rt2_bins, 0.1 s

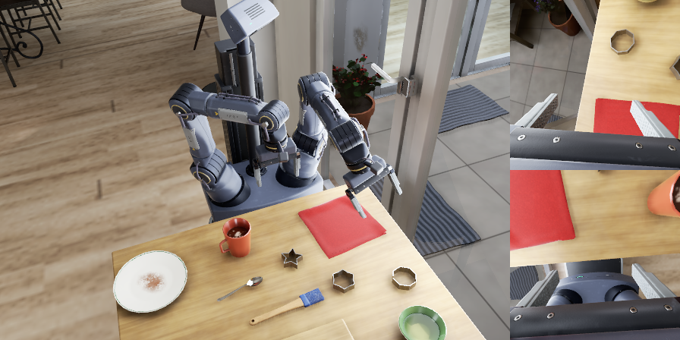R 375 -35 149, 0 0 -100, 0 -100 0, 110. L 586 190 152, 35 33 -88, 11 -94 -31, 110. Camera 1352 -339 1064, -74 18 -65, 30 95 -8

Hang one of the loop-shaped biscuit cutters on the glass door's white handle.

0 128 128 128 128 128 128 0 144 126 119 124 121 129 0
